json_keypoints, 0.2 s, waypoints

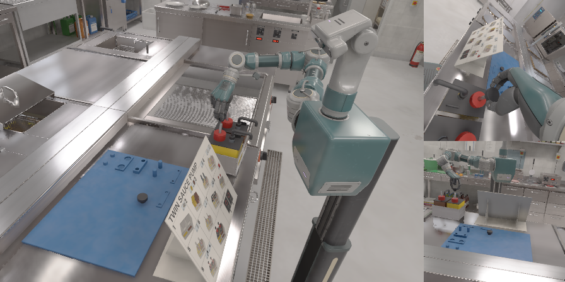R 274 -423 259, 3 2 -100, 55 83 3, 32, tips 15 23 124, 24 69 125, 6 71 125, -10 43 56, -22 42 51. Base. Camera 475 683 892, -12 -82 -57, -99 10 8
{"arm": {"points": [270.8, -425.4, 378.5, 259.4, -445.3, 257.8, 288.3, -401.5, 259.3], "thumb": [14.8, 22.9, 124.3], "index": [23.6, 69.5, 125.0], "middle": [5.7, 71.3, 125.1], "ring": [-9.9, 43.5, 55.6], "little": [-22.1, 42.2, 50.6]}, "base": [0.0, 0.0, 0.000]}

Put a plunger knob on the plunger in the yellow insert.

{"arm": {"points": [269.1, -419.8, 370.8, 263.4, -437.3, 250.7, 284.3, -405.5, 251.1], "thumb": [15.8, 40.7, 120.2], "index": [22.6, 61.7, 123.1], "middle": [5.7, 62.5, 122.3], "ring": [-10.0, 43.7, 55.5], "little": [-21.4, 41.3, 51.3]}}
